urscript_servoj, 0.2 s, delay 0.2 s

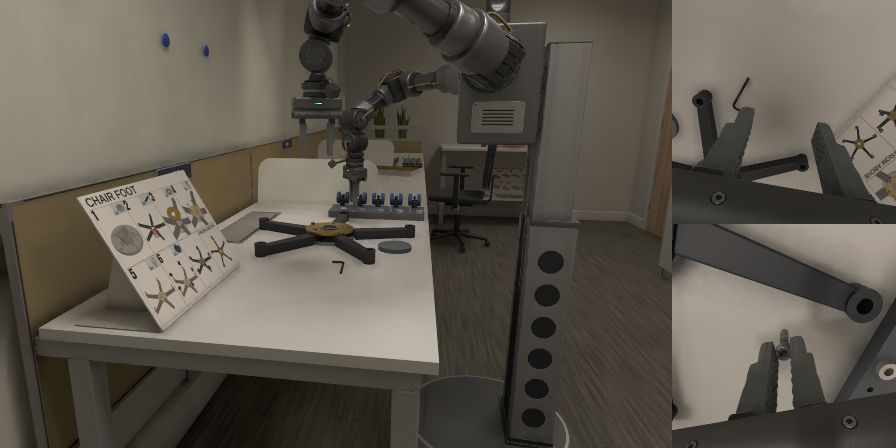R joints 89 43 -121 100 -59 -6 -71, 486 -344 101, 0 0 -100, 59 -81 0, 12. L joints 122 40 -118 123 -71 16 107, 450 280 332, 0 0 -100, 89 46 0, 50. Torso joints 793. Base. Camera 142 1365 429, 23 -94 -24, -97 -24 0
servoj([1.5550, 0.7580, -2.1048, 1.7496, -1.0352, -0.1086, -1.2365]) # right
rq_move(227) # right
servoj([2.1242, 0.6986, -2.0637, 2.1462, -1.2471, 0.2829, 1.8627]) # left
rq_move(139) # left
set_torso([0.793])
set_base([0.000, 0.000, 0.0000])

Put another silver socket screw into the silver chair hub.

servoj([1.5964, 0.5558, -2.1772, 1.7074, -0.9781, -0.0597, -1.8668]) # right
rq_move(255) # right
servoj([2.1227, 0.6982, -2.0638, 2.1465, -1.2461, 0.2816, 1.8635]) # left
